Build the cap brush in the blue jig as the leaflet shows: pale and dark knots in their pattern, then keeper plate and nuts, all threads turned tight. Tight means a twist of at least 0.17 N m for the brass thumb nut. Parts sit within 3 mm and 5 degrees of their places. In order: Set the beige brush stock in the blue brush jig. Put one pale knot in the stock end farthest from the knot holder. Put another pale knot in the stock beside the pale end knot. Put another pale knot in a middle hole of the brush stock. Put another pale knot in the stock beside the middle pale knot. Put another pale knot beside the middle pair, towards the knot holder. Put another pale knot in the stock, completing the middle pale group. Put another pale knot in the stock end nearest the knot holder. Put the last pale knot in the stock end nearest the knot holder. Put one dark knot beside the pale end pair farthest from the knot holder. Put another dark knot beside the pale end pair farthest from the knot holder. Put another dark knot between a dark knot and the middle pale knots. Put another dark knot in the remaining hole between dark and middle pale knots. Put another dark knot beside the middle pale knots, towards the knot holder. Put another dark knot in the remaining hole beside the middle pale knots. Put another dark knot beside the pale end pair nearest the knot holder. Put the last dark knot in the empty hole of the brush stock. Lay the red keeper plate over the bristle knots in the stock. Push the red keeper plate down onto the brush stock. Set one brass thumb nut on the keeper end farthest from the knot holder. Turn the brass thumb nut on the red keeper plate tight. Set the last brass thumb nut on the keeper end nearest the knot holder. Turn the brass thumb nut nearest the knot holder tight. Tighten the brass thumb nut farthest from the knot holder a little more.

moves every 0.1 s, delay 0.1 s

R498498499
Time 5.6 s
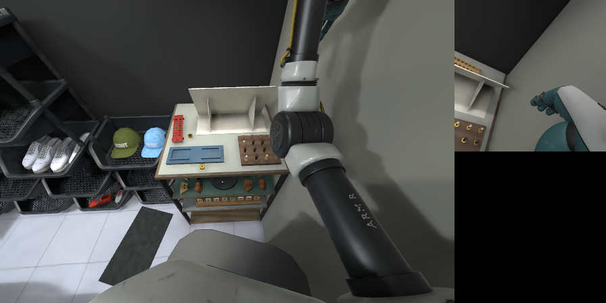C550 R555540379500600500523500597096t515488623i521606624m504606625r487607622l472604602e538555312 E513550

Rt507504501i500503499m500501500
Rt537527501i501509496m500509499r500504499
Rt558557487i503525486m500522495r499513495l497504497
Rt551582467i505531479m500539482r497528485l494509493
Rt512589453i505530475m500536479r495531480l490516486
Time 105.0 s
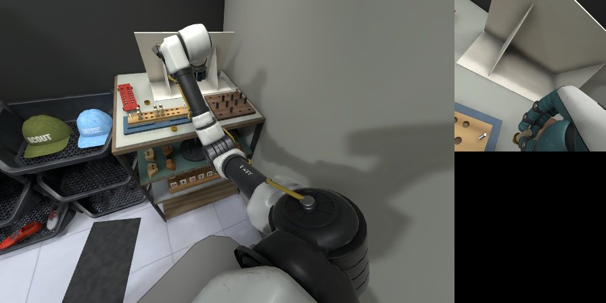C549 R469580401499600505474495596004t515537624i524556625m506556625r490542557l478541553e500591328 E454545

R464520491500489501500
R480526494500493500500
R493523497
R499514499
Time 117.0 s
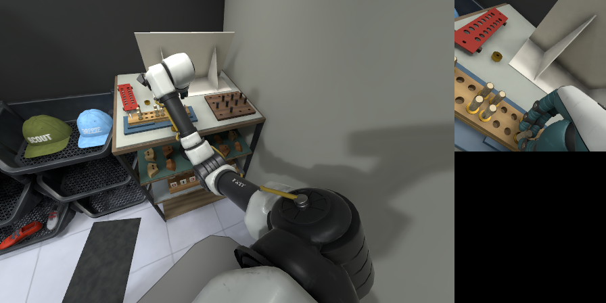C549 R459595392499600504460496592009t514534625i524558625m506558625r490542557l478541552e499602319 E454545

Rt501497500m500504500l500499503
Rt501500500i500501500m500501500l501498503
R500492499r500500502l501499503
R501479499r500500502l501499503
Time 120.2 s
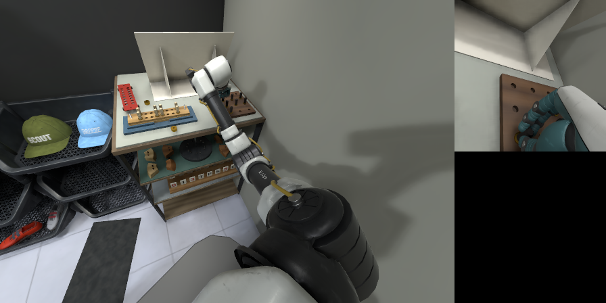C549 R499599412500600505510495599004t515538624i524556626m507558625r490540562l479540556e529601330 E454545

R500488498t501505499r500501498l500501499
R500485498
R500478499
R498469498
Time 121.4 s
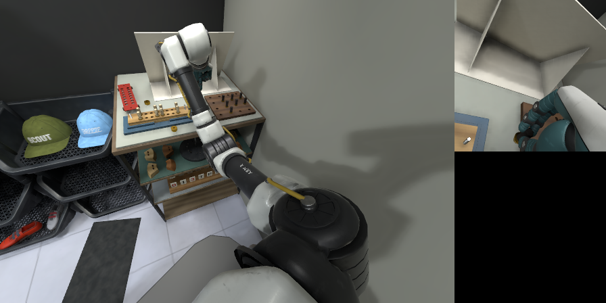C549 R474580403500600506493494600004t515538625i524556626m507558625r490541560l479541554e500591328 E454545

R448498479500489500500
R448498480500489501500
R447498479500489501500
R448498480500489501500
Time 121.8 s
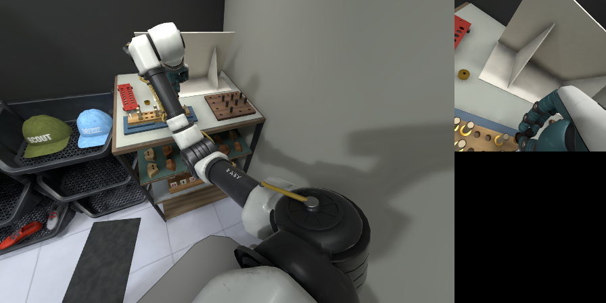C549 R453580396499600505479495598004t515538625i524556626m507558625r490541560l479541554e486588320 E454545

R447499479500489500500
R449501481500490500500
R458511484500492500500
R471521488501494501500
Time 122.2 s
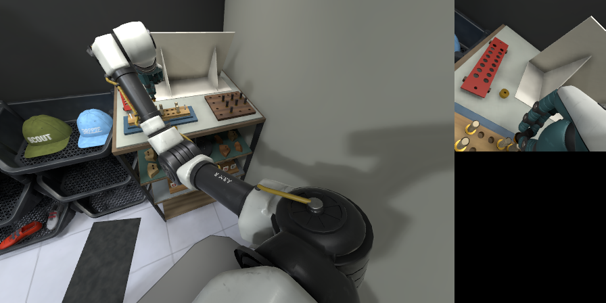C549 R433581388498600505465495593004t515538625i524556626m507558625r490541560l479541554e477585313 E454545

R485526493
R495522497500498501500
R500512498
R501504498500500500500
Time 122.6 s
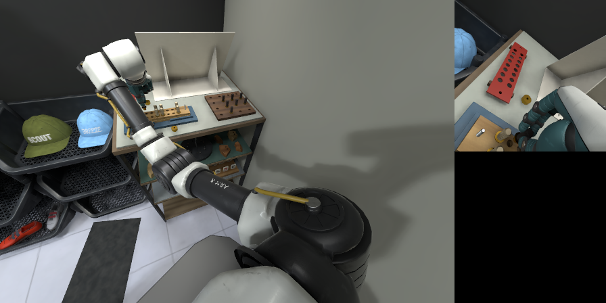C549 R427590386497600505461495592004t515538625i524556626m507558625r490541560l479541554e477590310 E454545

R500499498
hold
hold
R500499498
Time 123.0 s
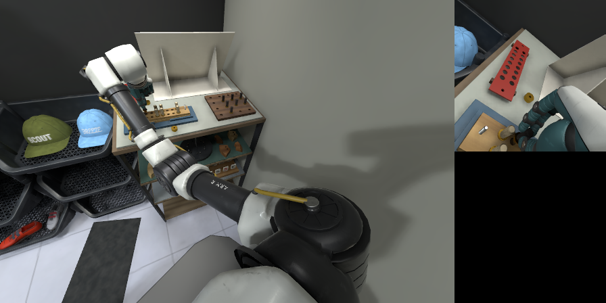C549 R427591386497600505461495592004t515538625i524556626m507558625r490541560l479541554e477590309 E454545

R500501498
R500503497
R500504497
R500505498
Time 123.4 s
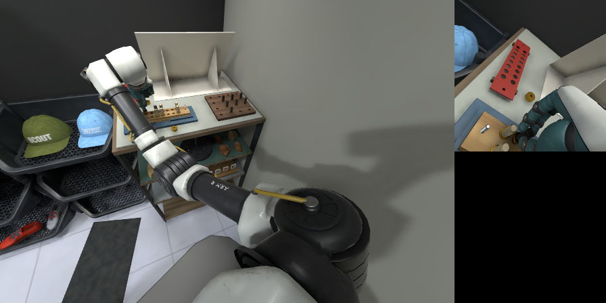C549 R427593386497600505461495592004t515538625i524556626m507558625r490541560l479541554e478591309 E454545

R500504498
R500504499
R500504499
hold
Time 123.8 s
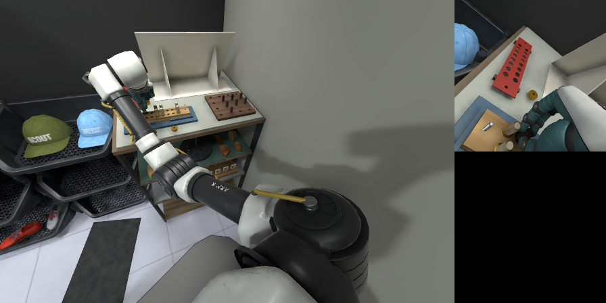C549 R427595386497600505461495592004t515538625i524556626m507558625r490541560l479541554e478592308 E454545

R500500498
hold
hold
Rt502506499m499497499l500500499
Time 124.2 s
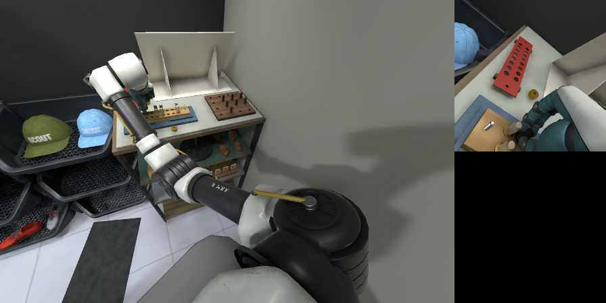C549 R427596386497600505461494592004t515538625i524556626m507558625r490541560l479541554e478593308 E454545

Rt502504499i500498499
Rt500501500i500499500m500499500l501500500
Rt500499500i500501500m501501500l500500501
Rt500497500i500503500m501504500
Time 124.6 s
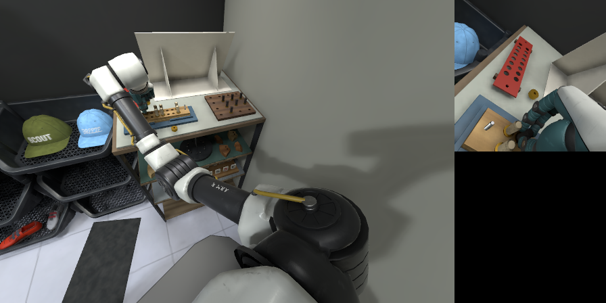C549 R427596386497600505461494592005t515537625i524556626m506558625r490541560l479541554e478592308 E454545

Rt500495500i500505500m500506500
Rt500494500i500508500m500507500r500500502l500499502
Ri500505500m500502500l501498503
Rt500498500
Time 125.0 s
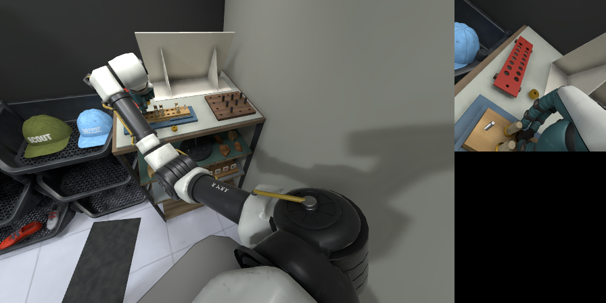C549 R427596386497600505461495592018t515531625i524563626m507564625r490541561l478540556e478593308 E454545

R500496499r500500502l501499503
R501485499i500499500r500500502
R504473500
R518469505501503500500r500500502
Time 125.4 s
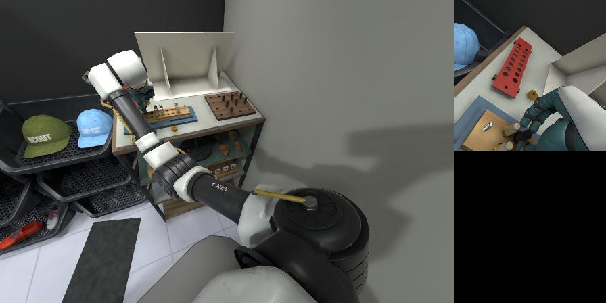C549 R428591386497600505461495592017t515531625i524563626m507563625r490541564l479539559e477590309 E454545

R534476511501506499500
R547487516500508499500
R553496519500509500500r500499501
R555500519500510500500
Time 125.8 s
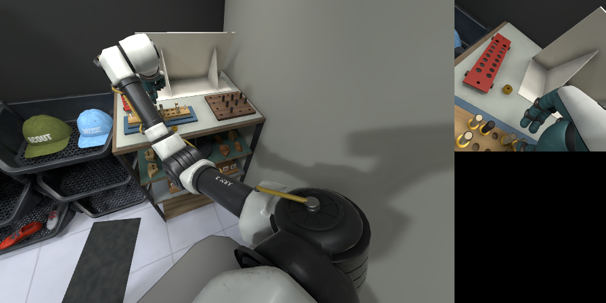C549 R444585392498600506470494595017t515531625i524562626m507563625r490541565l479539559e484591316 E454545

R554500518500510500500
R554499518500509500500
R554500519500509500500
R555500519500510500500
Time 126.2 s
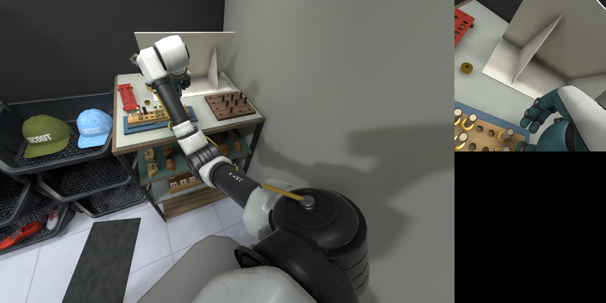C549 R465586400499600506483494598017t515531625i524562626m507563625r490540566l479539559e499595324 E454545

R554500519500510499500
R554500518500510499500
R553500519500509500500
R554500519500509500500
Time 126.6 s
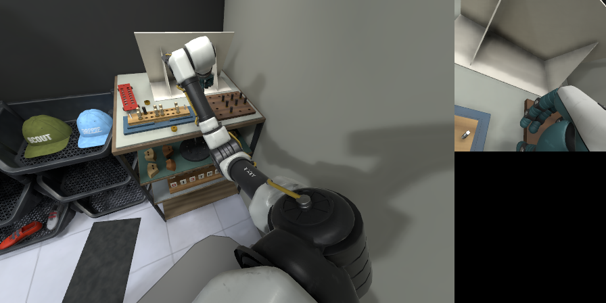C549 R487587408500600505496495600017t515531625i524562626m507563625r490540566l479539559e516596331 E454545

R554500519500510500500
R552504517500509500500
R546508515500508500500
R531514510500506500500
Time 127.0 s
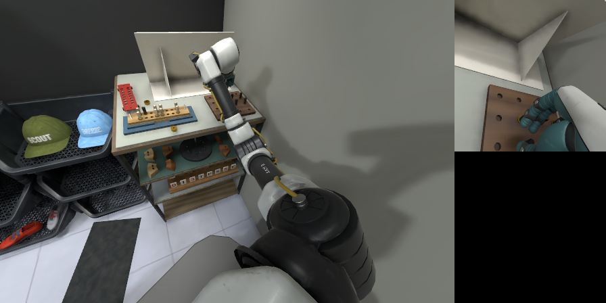C549 R507589415500600505508495600017t515531625i524562626m507563625r490540566l479539559e535594335 E454545

R514517504
R503513500
hold
R500498498
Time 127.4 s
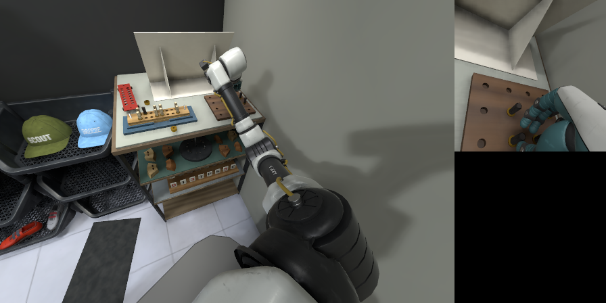C549 R510595417500600505511495599017t515531625i524562626m507563625r490540566l479539559e540596334 E454545

hold
hold
hold
R500508499t500507500i500494500m499495500
R500516499
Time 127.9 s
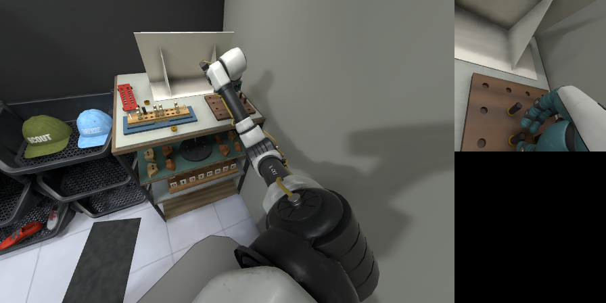C549 R511595417500600505511495599017t515531625i524562626m507563625r490540566l479539559e541596334 E454545

R500515499t500507499i499493499m500495500
Rt500506499i499493499m500495500
Rt500501500i500498500m500495500
Rt500505498i500498499m500499499
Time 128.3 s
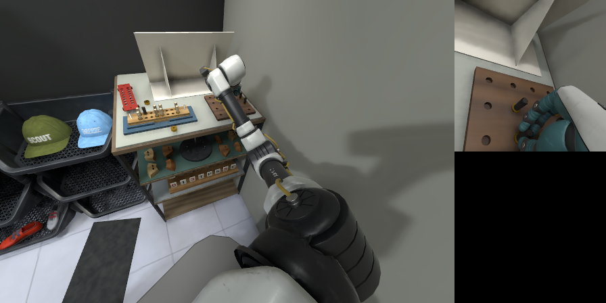C549 R511600417500600505511495599005t515537625i524556626m506558625r490540566l479539559e542598332 E454545

Rt501509497i499498499m500499498r500500497l500501498
Rt501509497l501500497
R500497499t501505498i499498499r500500497
R500495498r500500497l500500498
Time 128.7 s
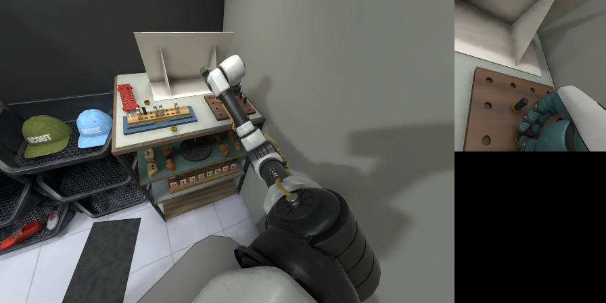C549 R511600417500600505511495599004t515538624i524556626m506558625r490540563l479539557e542598332 E454545

R500493498l500501498
R500490498r500501498
R500488499
R501485499r499501499l500501499
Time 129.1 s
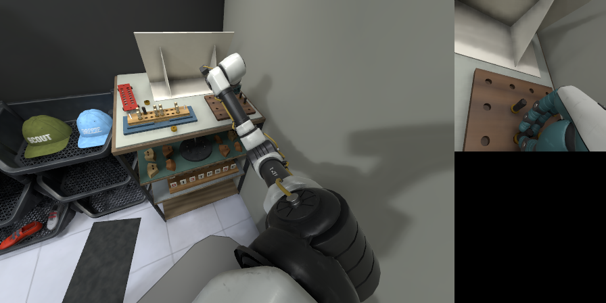C549 R511598417500600505511495599004t515538624i524556625m506558625r491540561l479540555e541597333 E454545

R500478499t501506499r499501499
R499469498i499497499m500497499r499501498
R491462494500498500500l500500499
R481460489500496500500
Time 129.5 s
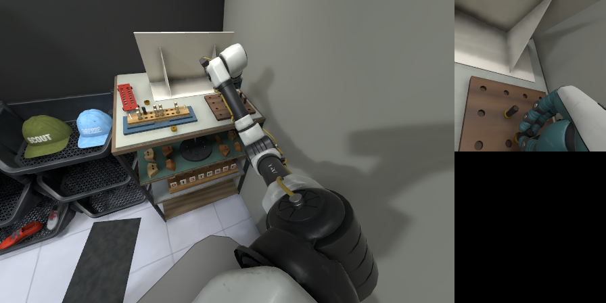C549 R510589417500600505511495599004t515538624i524556625m506558625r490541559l478541554e536592336 E454545

R466472483500494500500
R455486478500492499500
R448497475500491499500t501507498i500496499
R448498475500491500500r500501499l501500499
